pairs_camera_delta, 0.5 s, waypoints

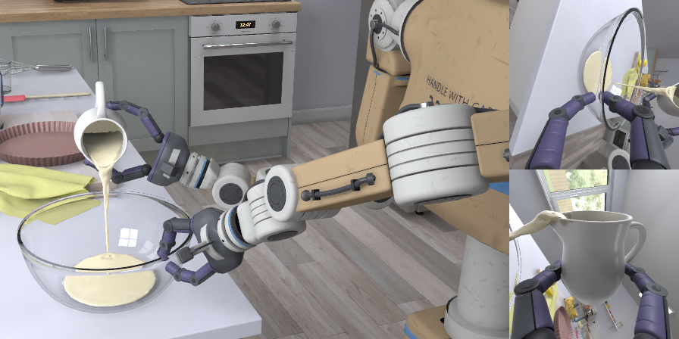R -254 -60 1237, -92 -38 -11, 39 -92 -10, 84, tips 0 -52 146, 0 49 147. L -124 139 1088, -65 37 67, -46 -89 4, 6, tips 0 18 145, 0 -5 145. Camera 1540, 3 -93 -37

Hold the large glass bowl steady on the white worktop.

R: position x=+0 y=-1 z=+0 grip=-15 thumb thumb_x=+0 thumb_y=+30 thumb_z=-3 index index_x=+0 index_y=-42 index_z=-9 | L: position x=+1 y=-1 z=-1 rotation rx=+0.6 ry=-0.4 rz=+0.5 grip=-6 thumb thumb_x=+0 thumb_y=-24 thumb_z=-13 index index_x=+0 index_y=+28 index_z=-17
